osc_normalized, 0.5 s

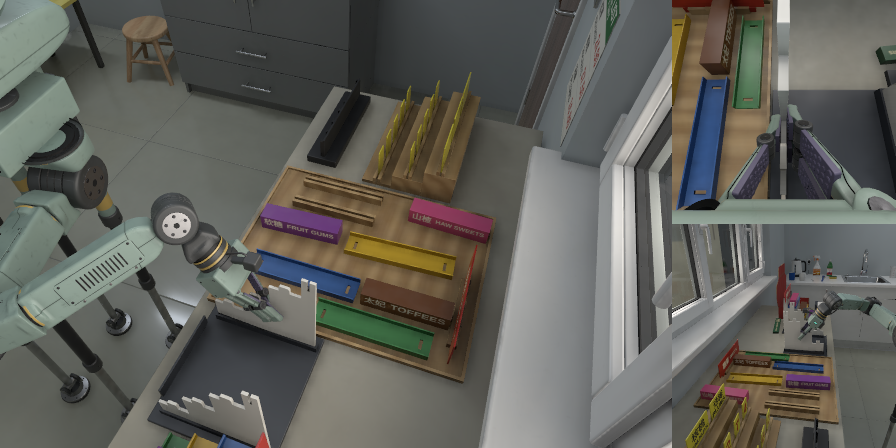R 700 -115 104, 58 -2 -81, -5 -100 -1, 4. Base. Camera 954 -521 897, -20 61 -76, 95 30 0

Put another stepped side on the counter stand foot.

[-0.020, 0.004, -0.066, -0.002, -0.052, 0.004, 1.00, 0.000, 0.000, 0.000]
